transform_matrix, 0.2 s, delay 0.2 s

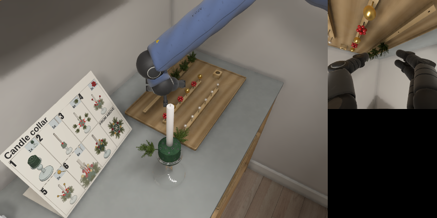R 827 -569 121, 35 -66 -66, 86 51 -5, 72, tips 0 -48 177, 15 46 178, -15 47 178. Base. Camera 370 175 898, 36 -58 -73, -85 -53 0
matrix: -0.372 0.860 0.350 0.827 0.552 0.508 -0.661 -0.569 -0.747 -0.053 -0.663 0.121; gripper: 0.072; thumb: 0.000 -0.048 0.177; index: 0.015 0.046 0.178; middle: -0.015 0.047 0.178
base: 0.000 0.000 0.000

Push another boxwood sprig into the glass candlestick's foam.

matrix: -0.287 0.882 0.374 0.842 0.553 0.471 -0.687 -0.594 -0.782 0.010 -0.623 0.097
base: 0.000 0.000 0.001
